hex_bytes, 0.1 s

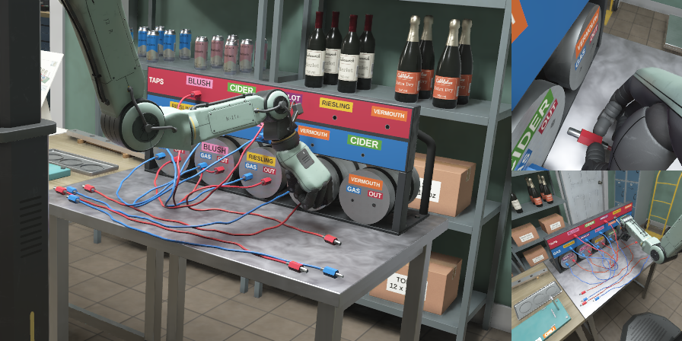R 154 510 1678, -2 88 48, 79 31 -53, 2, tips 22 39 129, 25 69 131, 8 52 84, -13 49 75. Base. Camera 558, 2 25 97, 100 -7 0

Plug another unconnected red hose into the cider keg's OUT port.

7FE805807800800800FFF800800800800800800800800800800800800800800800
